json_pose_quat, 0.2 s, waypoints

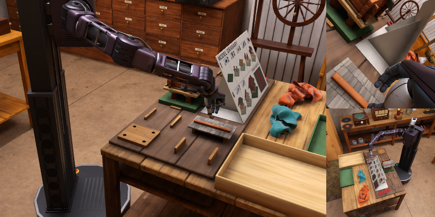R 587 -341 117, 14 -9 -99, 51 86 -1, 27, tips 13 19 105, 20 59 106, 6 59 105, -9 34 55, -18 32 50. Base. Camera 324 -1482 778, 6 87 -49, 100 -5 3
{"arm": {"position": [0.587, -0.341, 0.117], "rotation": [0.079, 0.265, 0.961, -0.024], "gripper": 0.027, "thumb": [0.013, 0.019, 0.105], "index": [0.020, 0.059, 0.106], "middle": [0.006, 0.059, 0.105], "ring": [-0.009, 0.034, 0.055], "little": [-0.018, 0.032, 0.050]}, "base": [0.000, 0.000, 0.000]}

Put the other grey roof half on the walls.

{"arm": {"position": [0.590, -0.341, 0.106], "rotation": [0.082, 0.264, 0.961, -0.025], "thumb": [0.012, 0.019, 0.105], "index": [0.020, 0.058, 0.106], "little": [-0.018, 0.032, 0.049]}}
